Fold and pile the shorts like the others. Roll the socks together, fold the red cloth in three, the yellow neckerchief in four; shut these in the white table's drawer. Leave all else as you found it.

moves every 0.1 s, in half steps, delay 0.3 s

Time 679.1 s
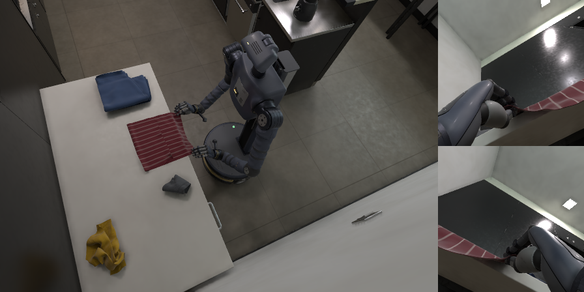C564 R477867477416496445503400501000t512541625i522548625m504550626r487547622l472549610e565850544 L505867411403496477496600498000t517454622i522446625m504452624r488452622l473450609e590841376

hold
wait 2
R498490499502500496500 L500490500502500496500
R498480499503500493500 L500480500503500493500
R498468499505500489500 L496470498505500487500
R496460498506500485500 L494460498507500483500
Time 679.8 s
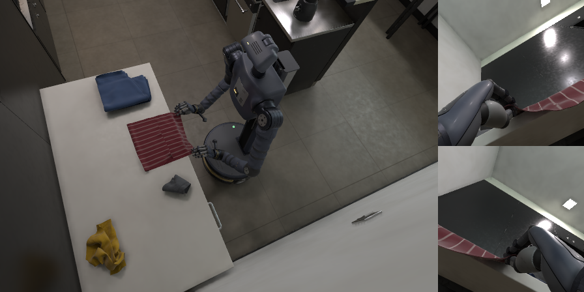C564 R477867477416497445503400501000t512541625i522548625m504550626r487547622l472549610e565850544 L505867411403496477497600499000t517454622i522446625m506451625r488453622l473450609e590841376

R491450496509500480500 L491448496509500480500
R487442495511500474500 L487442495510500476500
R483438493512500471500 L482440490512500472500
R480440491512500471500 L481440490512500471500
R475442487513500469500 L474440489513500469500
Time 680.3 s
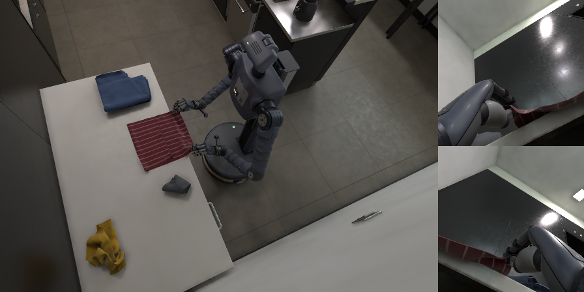C564 R475855476417515446486401494000t512541625i522548625m504550626r487547622l472549610e573846552 L503855410404515477514599506000t517454622i522446625m507451625r488453622l473450609e595835366

R469444485514500467500 L469444487513500469500e492466466
R465450485514500467500 L465450485513500469500t504467479i497522489
R463456484513500469500 L462456482513500469500
R460460481515500469500 L459460483515500469500
R459464478515498469500t509543473e454528413 L458462482513500469500
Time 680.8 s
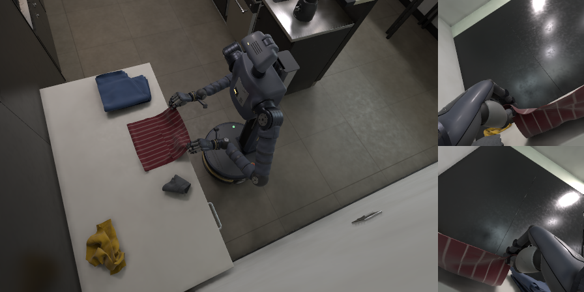C564 R469842473425542449461409484000t512542624i522549625m504550626r487547622l472549610e578845549 L497842408411542480539591516000t517453622i522445625m507451625r488453622l473450609e597828358

R455470479514498467500e428524428 L454470481514500467500
R450476479514500467500e406518445 L450476479514500467500
R448482478513500469500e391512460 L448482480513500469500
R447488477513500469500e380504475 L447488477513500469500
R445490477516500468500e368490490 L445490475514500467500
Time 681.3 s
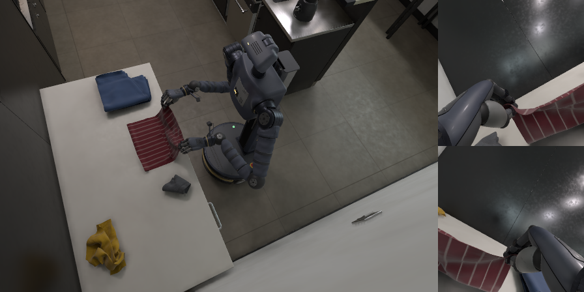C564 R457833468443570456435429472000t512543624i522549625m504551627r487547622l472549610e563853527 L485833402429570488565571528000t518452621i522445625m507451625r488453622l473450609e587818352

R441492475516500468500e360476502 L441492475514500467500
R441496475513500469500e365466512 L440494477513500469500
R443498476512500471500e373456514 L443498476512500471500
R443506476512500471500t509542474e390452504 L445506477514500471500
R444514479514500473500e414454483 L445516475514500471500
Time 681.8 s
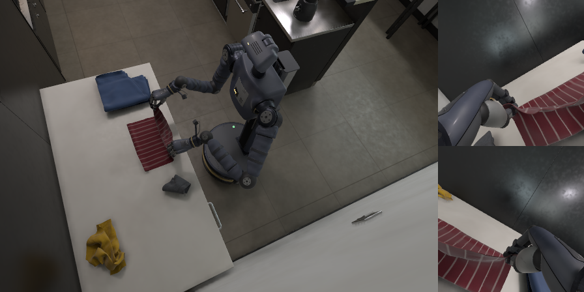C564 R444831462463586465419452465000t512543624i522549625m504551627r487547622l472549610e536851524 L472831397450586497581548534000t518452621i522444625m507451625r488453622l473450609e576811350

R447522477512500472500 L447524476512500472500
R449528476511500474500 L448528478511500474500
R451532477510500476500e447460471 L450532479510500476500
R454534481510500476500e445454486 L452534480510500476500
R455538483509500478500e451456483 L458540482509500478500
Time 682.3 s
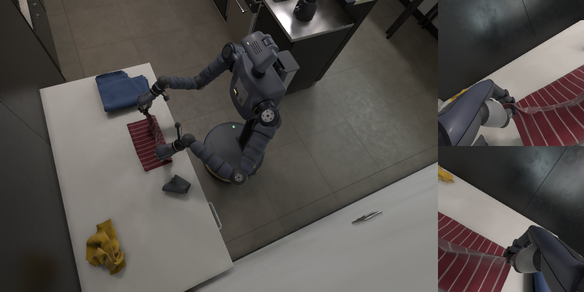C564 R430835457488596476410479462000t512544624i522550626m504551627r487547622l472549610e509840522 L458835391474596508590521538000t518451621i522444626m507451625r488453622l473450609e562804352

R459544483509500478500e461460475 L461544484509500478500
R466548483509500480500e464462476 L466548483509500480500
R469548487510500482500e468462484 L469548485508500482500
R477544493508500486500m501485491e476470485 L478544491506498485500
R483538495504502491500 L483538493505498489500
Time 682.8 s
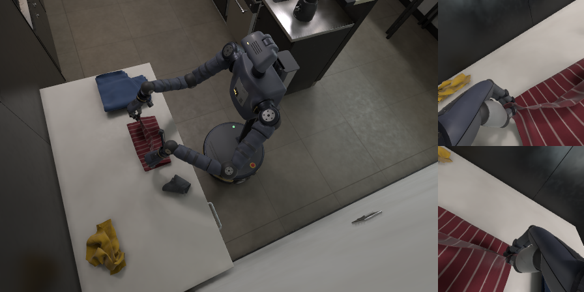C564 R419846452510598485408503460000t512544624i522550626m504551627r487547622l472549610e496828515 L447846387496598517592497539000t518451621i522444626m507451625r488453622l473450609e550802359

R492530494503500493500 L491530496501500492500
R494520498502500494500 L494522498500500496500
R496510498 L496512498501500498500
hold
hold
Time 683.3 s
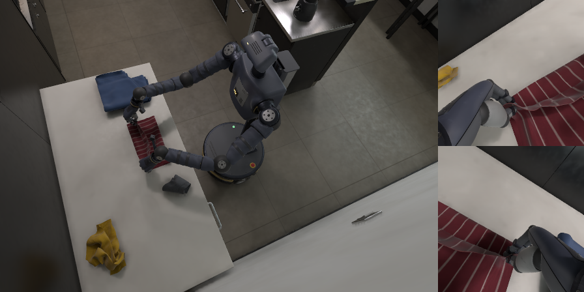C564 R414857450521597490409515461000t512544624i522550626m504551627r487547622l472549610e490821510 L442857384507597522591485539000t518451621i522444626m507451625r488453622l473450609e541802368

hold
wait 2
R499500502501500498500 L501500498501500498500
R499500502503500497500 L501500498500500496500
R498500499505500493500 L499498497501500492500
R498500499506500492500 L499498497502500490500
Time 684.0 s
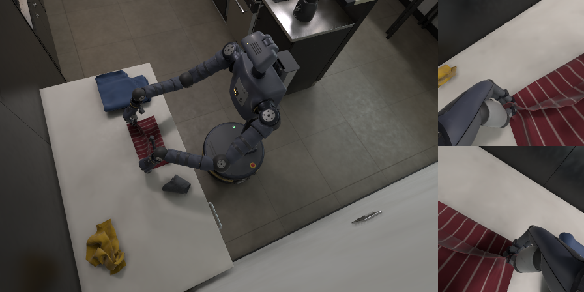C564 R414857450521597490409516461000t512544624i522550626m504551627r487547622l472549610e490821510 L442857384507597522591485539000t518451621i522444626m507451625r488453622l473450609e541803369

R497500501508498490500 L497500497503502488500
R495500502509498489500 L497500497502502486500
R495500502509500489500 L499500497503500484500
R496500500509500489500 L499500497502500486500
R497500501509498489500 L498500495502502486500
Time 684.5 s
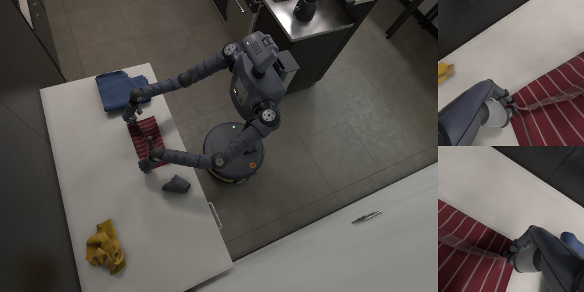C564 R414857450527596495411523461000t512544624i522550626m504551627r487547622l472549610e488817507 L442857384514596523590477538000t518450621i522444626m507451625r488453622l473450609e538801372

R497498501509498489500 L498500495502502486500
R497498501509500489500 L499498497502500486500
R497498501507500490500 L501500498501500487500
R497500501505500493500 L499500497501502492500
R499500502503500497500 L499500497500502496500
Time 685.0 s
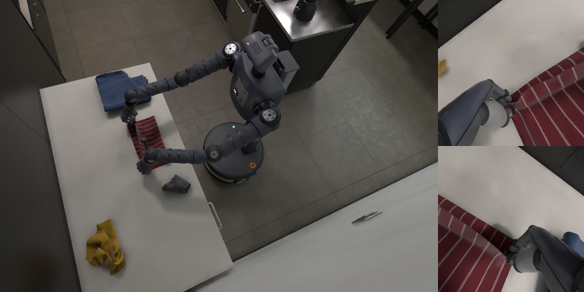C564 R413858451537593503414536463000t512545624i522550626m504551627r487547622l472549610e484807501 L442857383528593525586464536000t518450621i522443626m507451625r488453622l473450609e530796380

R500498500503500499500 L500498500499500497500
hold
R500500500
hold
hold
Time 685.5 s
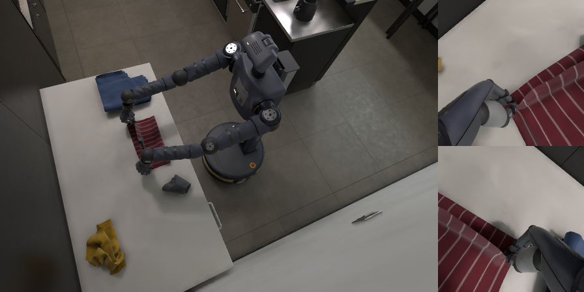C564 R413857451542590507416542465000t512545624i522550626m504551627r487547622l472549610e482799496 L442857382535590526583458536000t518450621i522443626m507451625r488453622l473450609e525792388

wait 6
Rt509539476i496474486m502486491 Lt502472482i497524488
Rt507527486i497483492m501491494r500503500l500503500 Lt500483491i497517493m498506496r500497500l499497500
Rt504505497i499500499m502500497r500508500l499507500 Lt498501500i498506497m498497498r500492500l499495500
Rt504493501i499507500m502505499r501507499l500507500 Lt497513503i499501499m498492500r500493499l500493500
Rt504491502i499507500m501504499r500507500l500506500 L501500498t498515504i501501499m499491501r500493500l500494500
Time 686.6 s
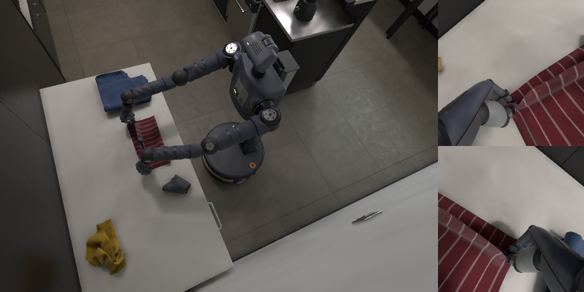C564 R413857451542590507416542465000t512545623i522550626m503551627r487547622l472549610e482799496 L442857382534590526583458536000t518450621i522443626m507451625r488453622l473450609e525792387

Rt504490502i499505499m501502499l500505500 Lt497515504m499491502l500495500
Rt502495501i499502500l501503500 L500498500502500501500t499507502m500497501
Rt500499500 L499498502t500500501m500500501
Rt499499499i500501500m500502500r500503500l501503500 L500500500t500500499i500497500m500499500r500497500l500497500
Rl500503500
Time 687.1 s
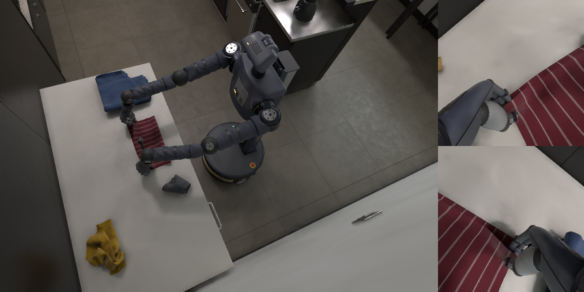C564 R413857451542590507416542465007t515536625i521558625m504557625r487557622l472558609e482799496 L443857382535590526583458536008t515465625i521443625m504442625r488443622l472442609e525792387

R498498499t500496500i501504500m499504500r500505500l500505500 Lt500503500i500495501m500496500r500495500l500495500
L500500500499500502500t500503500
R500498500499500502500t500495500i500505500m500505500r500505500l500505500 L501498498t500505500i500495500m500495500r500495500l500495500
R499500502
R498500506499500502500t500495500i500505500m500505500r500504500l500504500 L502498496499500502500t500504500i500496500m500496500r500496500l500496500
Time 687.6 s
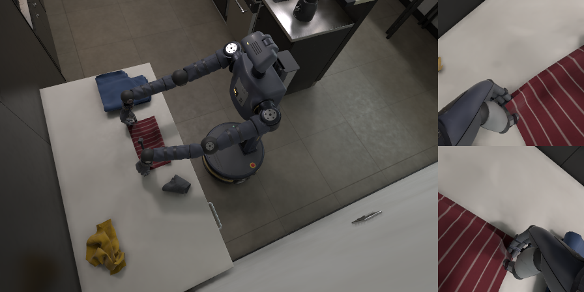C564 R413857451542590507416542465012t515533624i521560625m504560625r487561622l473563609e482798495 L442857382534590526583458536012t515467624i521439625m504439625r488439622l472437609e525792387

R495498513498500504500r500503500l500503500 L504496491498500504500t500504500i500497500m500497500r500497500l500497500
R493496523498500506500t500495500i500505500m500505500r500505500l500505500 L509496480498500506500t500505500i500495500m500495500r500495500l500495500
R488492534495500507500 L516492468497500507500
R487488540494500508500t500496500i500504500m500504500r500504500l500504500 L521490461496500509500t501505500i500496500m500496500r500496500l500495500
R491484531495498511500t500497500 L520486463495500511500l500497500e543506440
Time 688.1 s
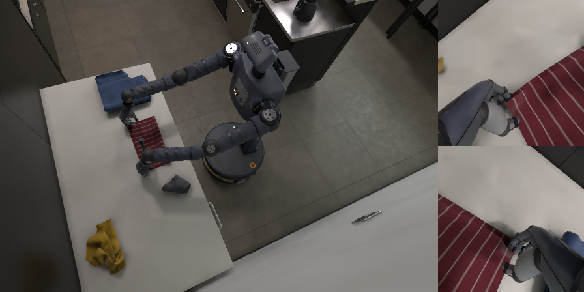C564 R412857452541591506416540464024t515527624i521566625m504566625r487567622l473569610e482801498 L443857381532591525584460536023t515472624i521434625m504434625r488433622l472432609e527793384

R499482519495494513500t500496500i500503500m500504500r500503500l500503500 L519480471495500513500t500504500i499497500m500497500r500497500l500497500
R503476512494490515500 L522474479495500513500
R509468510491486516500t500496500i500503500m500503500r500503500l500504500 L525470482494500515500t500503500i500496500m500496500r500496500l500497500
R513460510490482518500m500502500 L526460485493500517500
R517458511490478518500t500497500i500503500m500502500r500503500l500503500 L528456490493500517500t500503500i500497500m500497500r500497500l500497500
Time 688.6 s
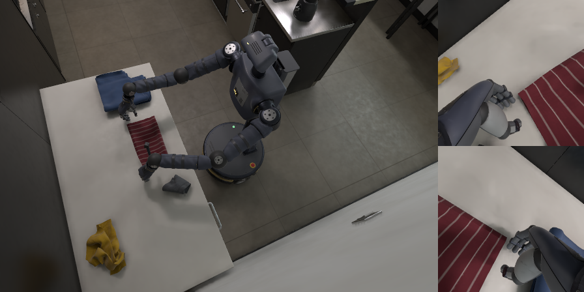C564 R409853460531595503413529460036t515521624i521572625m504573625r487573622l473575610e484811510 L447853371523595521588471538036t515479624i521428625m504428625r488427622l472425609e540796366

R516460509491478516500 L526458496493500517500
R514466508492482514500i500502500m500502500r500502500 L522466499495500513500t500502500l500498500
R510472507493486510500l500501500 L515474500498500510500i500499500r500499500
R507482503497490507500 L511482500499500508500
R504490502498494504500 L504490500
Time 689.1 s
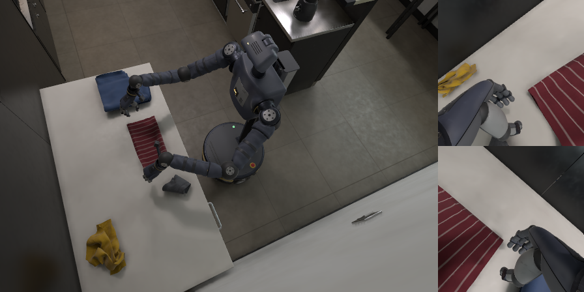C564 R412843463515599499418511444043t515518624i521576625m504576625r487576622l472579610e487818519 L454843368508599514591487539043t515482624i521424625m504424625r487423622l472422609e552796355

hold
hold
R502502496500498500500t500499500i500501500m500501500r500501500l500501500
R504500491500492500500t500497500i500503500m500502500r500503500l500503500
R508500486499488502500m500502500
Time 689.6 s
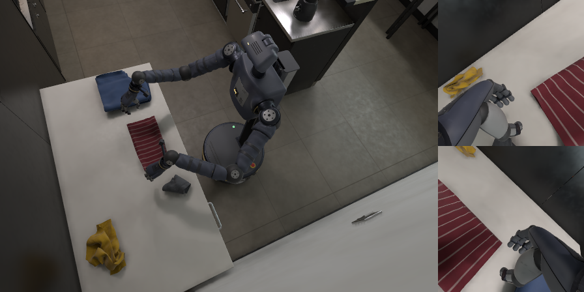C564 R413840463510599497422506438045t515517624i521577625m504577625r487577622l472579610e488819521 L455840368503599513592492539044t515483624i521423625m504424625r487423622l472421609e555796353

R511498483497484503500t501496500i500504500m500503500r500504500l500503500
R516500478497478503500t501497500m500503500l500503500
R517500475498474504500t500496500i500503500m500504500r500503500l500503500
R519500471498474504500t500496500i500503500m500504500r500503500l500503500
R520500469498474504500i500503500r500503500l500503500
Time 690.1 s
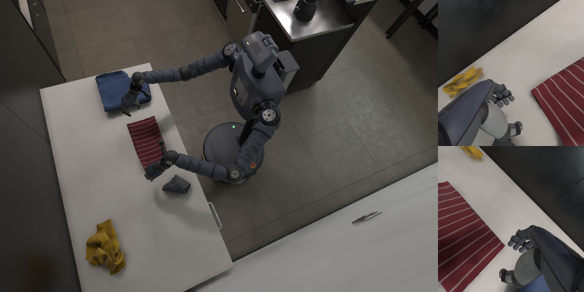C564 R415840461509600497427505432050t515514624i521580625m504579625r487580622l472582610e488819521 L455840368503599513592492539044t515483624i521423625m504424625r487423622l472421609e555796353

R521500470498472504500t500496500i500504500m500504500r500504500l500504499
R521498470498472504500
R520498469498472504500t500495500i500505500m500505500r500505500l501503499
R520498467499472502500i500503500m500503500l501500500
R522500468499472502500t500495500i500505500m500505500r500505500l501502500
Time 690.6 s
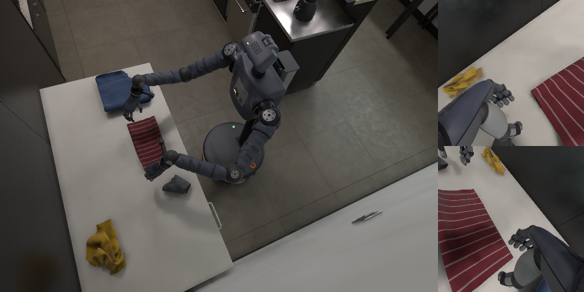C564 R420840453507600498446502416061t515509624i521585625m504585625r487585622l472588609e488819518 L455840368503599513592492539044t515483624i521423625m504424625r487423622l472421609e555796353

R523500466498472504500m500503500l500503499
R523502466498470504500t500495500i500505500m500505500r500505500l500505498
R526504465499468502500l499504498
R527508462501466503500t500495500i500505500m500505500r501505500l499505498
R528510460500466504500l500502499
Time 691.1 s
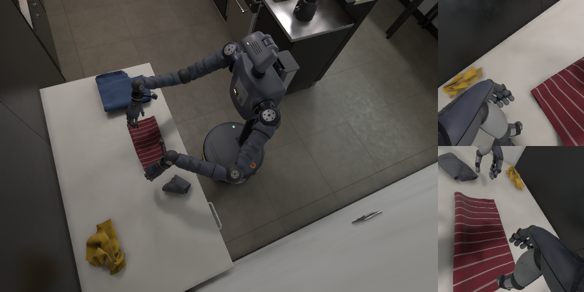C564 R425840445504600498469499405074t515503624i521591625m504591625r487592622l473592608e487817514 L455840368503599513592492539044t515483624i521423625m504424625r487423622l472421609e555796353

R529512458500464504500t500495500i500504500m500505500r500504500l500502499
R527518462501464503500i500503500r500503500l500503499
R527522462501466503500t500496500i500504500m500505500r500504500l500505498
R524524463501468503500t500497500i499503500r500504500l500504498
R520528467499470502500t500496499i499504499m500504500r500505499l500503498
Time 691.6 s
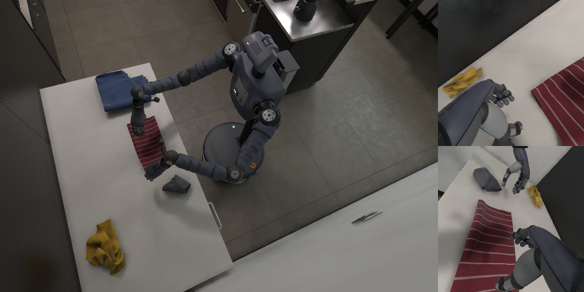C564 R433843433501600499504499400089t515495624i521599625m504598625r488599622l472597606e486813505 L455840368503599513592492539044t515483624i521423625m504424625r487423622l472421609e555796353

R516532472499472502500m500503500l500502499
R511542479500478500500r500502500
R506546485500484500500t500498500m500502500r500501500
R505542489498488499500l500502499
R503534493498492499500
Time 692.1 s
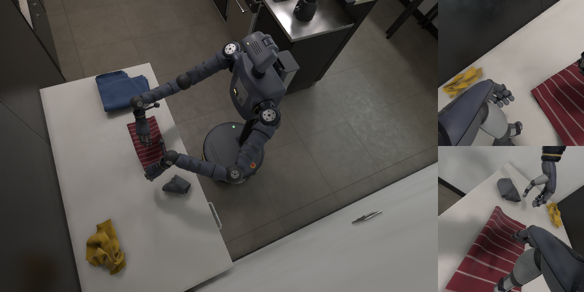C564 R438850424500600500532500405096t515490623i521602625m504604625r488605621l472601604e487809495 L455840368503599513592492539044t515483624i521423625m504424625r487423622l472421609e555796353

R502524496
R500518500
R499514502
R500512500
R500508500
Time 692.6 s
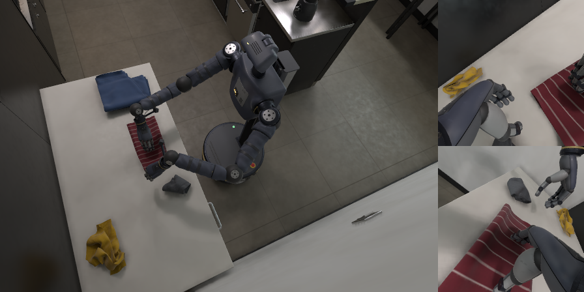C564 R439859422501600499539499408096t515488623i520602625m504606625r488606621l472604602e488807491 L455840368503599513592492539044t515483624i521423625m504424625r487423622l472421609e555796353

hold
hold
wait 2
R501500503500502500500
R501500503500506500500
R502500505500512500500
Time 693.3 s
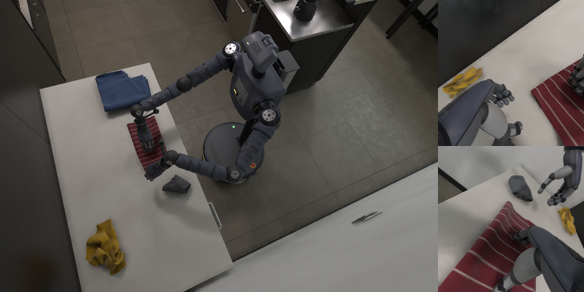C564 R439862422501600499539499408096t515488623i520602625m504606625r488606621l472604602e488807491 L455840368503599513592492539044t515483624i521423625m504424625r487423622l472421609e555796353

R501500507500516500500
R502500512500520500500
R503500512500522500500
R503500514500524500500
R503500514500524500500
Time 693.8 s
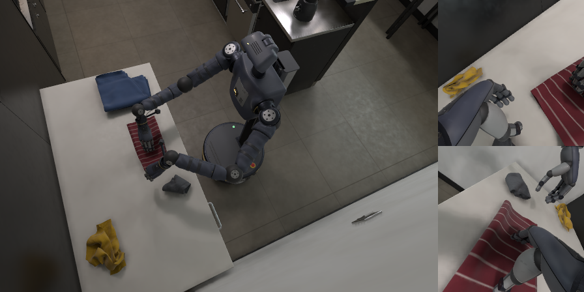C564 R439862423500600499532499405096t515488623i520602625m504606625r488606621l472604602e489812494 L455840368503599513592491539044t515483624i521423625m504424625r487423622l472421609e555796353

R503500514500524500500
R503500514500524500500
R503500514500524500500
R503500514500524500500
R503500514500522500500e510518528
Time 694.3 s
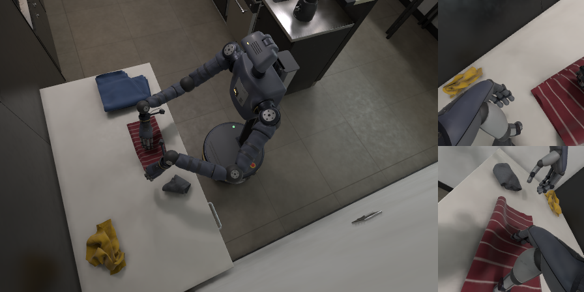C564 R440862427500600499509499400096t515488623i520602625m504606625r488606621l472604602e493822504 L455840368503599513592491539044t515483624i521423625m504424625r487423622l472421609e555796353

R502500516500522500500e505512535
R503500519500524500500e502510538
R503500519500524500500e506512533
R504500517500524500500
R502500516500524500500
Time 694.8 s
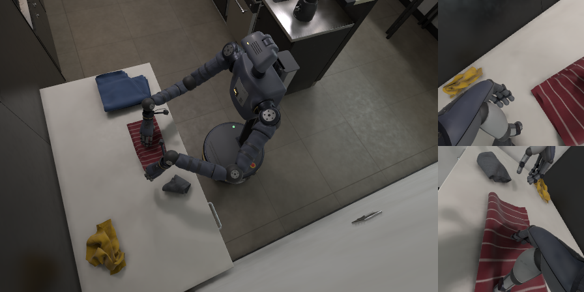C564 R441862431500600499489499401096t515488623i520602625m504606625r488606621l472604602e495827510 L455840368503599513592491539044t515483624i521423625m504424625r487423622l472421609e555796353

R501500518500524500500
R500500520500524500500
R502502520500524500500t501500500
R502500520500524500500
R502500520500524500500
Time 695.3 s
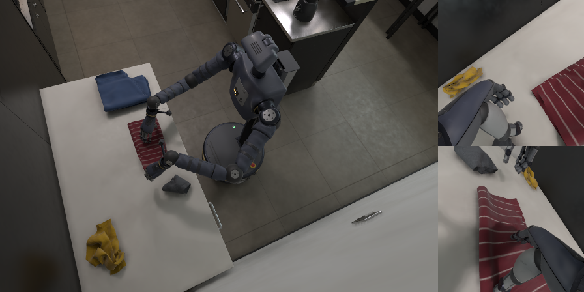C564 R441862435499600499467499406096t515489623i520602625m504606625r488606621l472604602e498830517 L455840368503599513592491539044t515483624i521423625m504424625r487423622l472421609e555796353

R500500520500524500500
R500502520500522500500
R500500522500522500500
R499500523500524500500
R500500522500526500500
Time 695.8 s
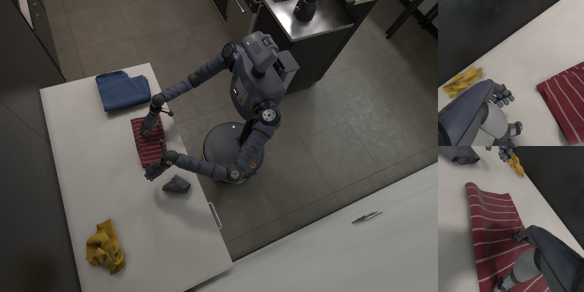C564 R442862441499600499447499416096t515489623i520602625m504606625r488606621l472604602e502834521 L455840368503599513592491539044t515483624i521423625m504424625r487423622l472421609e555796353

R500502522500526500500
R499500523500526500500
R498500525500526500500t499500500
R498500525500526500500
R498502525500524500500t499500499
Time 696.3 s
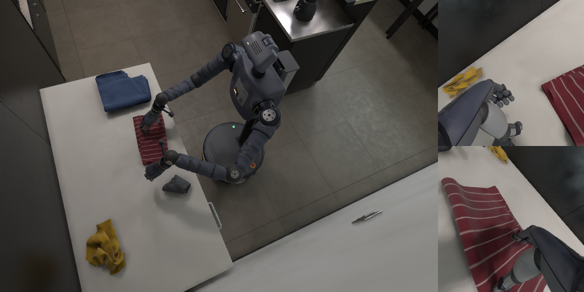C564 R441862447499600499429499430096t516489623i520602625m504606625r488606621l472604602e506837523 L455840368503599513592491539044t515483624i521423625m504424625r487423622l472421609e555796353

R496502524500522500500t499499499
R495500528500520500500
R494500530501516498500
R493500532502512501500t500499499m500499500
R491500531502510501500t501500500
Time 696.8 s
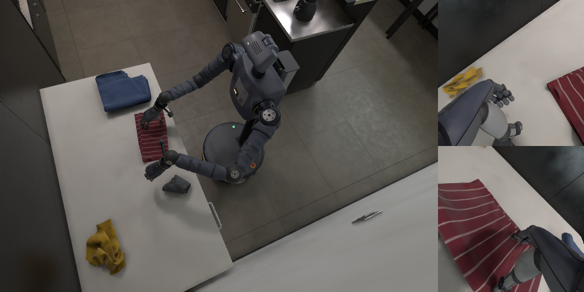C564 R440862454499600499414499450096t515488623i520602625m504606625r488606621l472604602e510840525 L455840368503599513592492539044t515483624i521423625m504424625r487423622l472421609e555796353

R492500529500510500500t501500501
R494500526t500501501
R494502519500504500500
R495500513
R497500507
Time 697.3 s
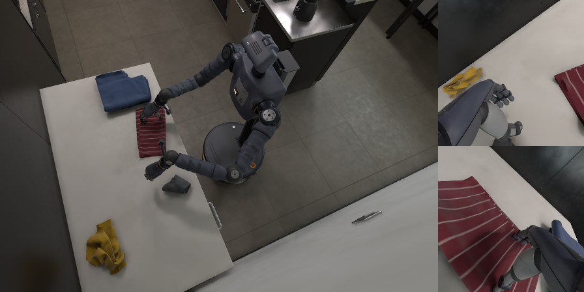C564 R439862462499600499409499459096t515489623i520602625m504605625r488606621l472604602e512841529 L455840368503599513592492539044t515483624i521423625m504424625r487423622l472421609e555796353

hold
hold
hold
R501488498
R501474498
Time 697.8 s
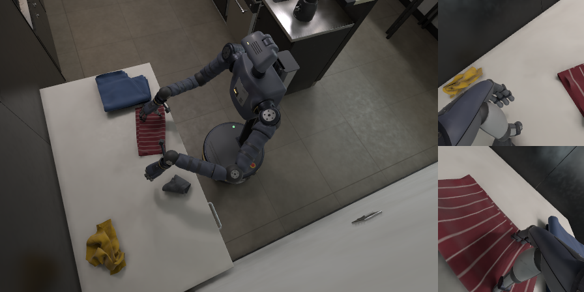C564 R438862464499600499408499460096t515488623i521603625m504605625r488606621l472604602e512841530 L455840368503599513592492539044t515483624i521423625m504424625r487423622l472421609e555796353

R502462496
R504462495
R503472493500498500500
R501488492500496500500
R501496492500490500500
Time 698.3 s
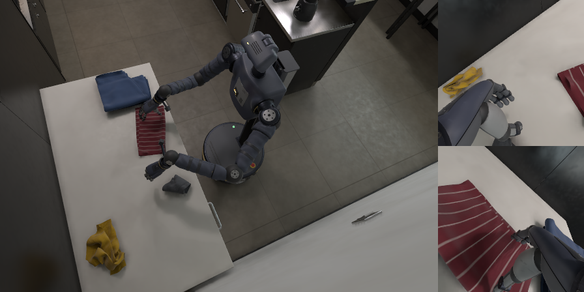C564 R438856464499600499408499460096t515489623i521603625m504605625r488606621l472604602e510840529 L455840368503599513592491539044t515483624i521423625m504424625r487423622l472421609e555796353

R502498490500486500500
R503498488500482500500
R501498487500478500500
R500498489500474500500
R499498487500470500500
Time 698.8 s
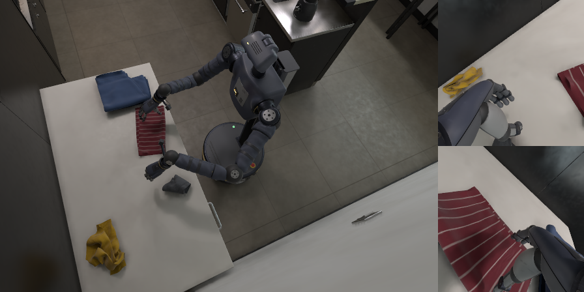C564 R438853461499600500412499453096t515489623i521603625m504605625r488606621l472604602e508838528 L455840368503599513592492539044t515483624i521423625m504424625r487423622l472421609e555796353

R499498487500466500500
R500498485500466500500
R500498485500464500500
R500500485501462498500
R500498485500462500500
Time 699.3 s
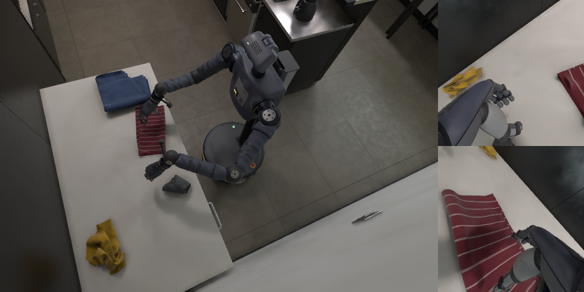C564 R438853458499600500428499431096t515489623i521603625m504605625r488606621l472604602e505836530 L455840368503599513592492539044t515483624i521423625m504424625r487423622l472421609e555796353

R500498485500462500500
R498498484500462500500
R499498482500464500500
R501500483500464500500
R501500483500466500500
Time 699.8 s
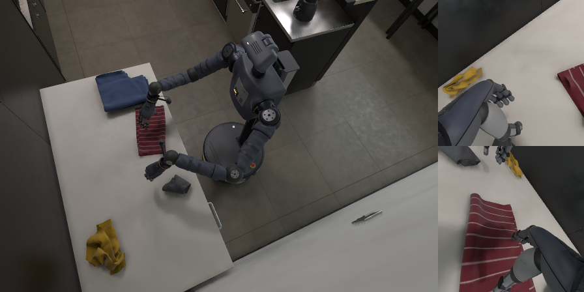C564 R438853454500600500456500410096t515489623i521603625m504605625r488606621l472604602e499831530 L455840368503599513592492539044t515483624i521423625m504424625r487423622l472421609e555796353

R503500484498468499500
R502502486500470500500
R499510487500472500500
R500518485500472500500
R502524486498476499500
